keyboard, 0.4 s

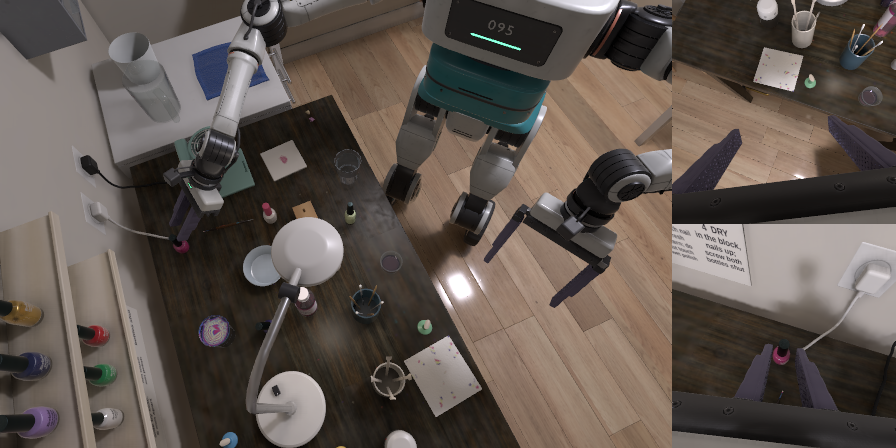R -407 901 390, -54 76 -35, -54 0 84, 34. L 324 780 227, -25 91 -31, -78 0 63, 128. Base. Camera 994, -4 91 40, 100 4 0

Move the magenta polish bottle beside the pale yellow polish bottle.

R> a15 f21 s10
